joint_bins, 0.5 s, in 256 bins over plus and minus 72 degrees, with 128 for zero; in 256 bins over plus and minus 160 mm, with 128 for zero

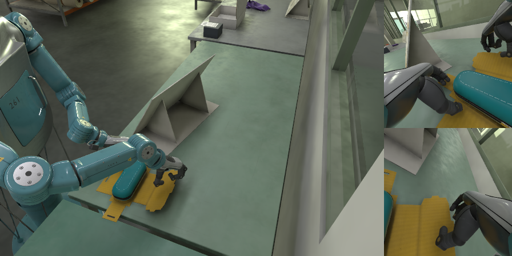R joints 68 26 -73 66 55 -55 10, 618 -168 40, -7 -15 -99, 87 48 -13, 30, tips 16 17 107, 16 79 108, 7 44 74. L joints 31 -1 -65 90 -25 -88 113, 468 -53 18, 35 -33 -88, -76 -64 -7, 63, tips 17 -10 125, 21 -88 126, 4 -87 124. Torso joints 320. Base. Camera 672 -751 799, 3 75 -66, 100 -3 1

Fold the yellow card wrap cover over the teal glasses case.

128 136 129 153 122 117 143 69 128 128 128 128 127 128 128 128 128 128 128 128 128 128 128 128 182 128 128 128 128 128 128 128 128 128 128 128 128 128
